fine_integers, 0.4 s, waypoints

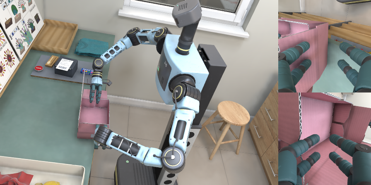R 425 -94 890, 6 86 -51, -9 52 85, 16, tips 19 -16 131, 19 16 131, -19 16 131, -19 -16 131. L 399 180 899, -2 -62 -79, 3 79 -62, 50, tips 18 33 131, 19 -33 131, -19 -33 132, -19 33 131. Base. Camera 505 1050 1960, -21 -74 -64, -98 12 18
42499,-9411,89037,-824,26534,14966,1559,1876,-1580,13118,1857,1600,13078,-1857,1593,13106,-1857,-1615,13101,39924,18029,89915,-594,-29565,10213,5005,1834,3295,13130,1857,-3331,13148,-1857,-3325,13162,-1857,3316,13103,0,0,0

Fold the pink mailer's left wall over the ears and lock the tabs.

42533,-9419,88131,-792,26476,15283,1791,1904,-1755,13118,1857,1620,13090,-1857,1555,13153,-1857,-4224,13328,40062,15099,90367,-593,-29539,10269,5575,1834,3495,13130,1857,-3730,13143,-1857,-3303,13080,-1857,3516,13103,-26,18,1
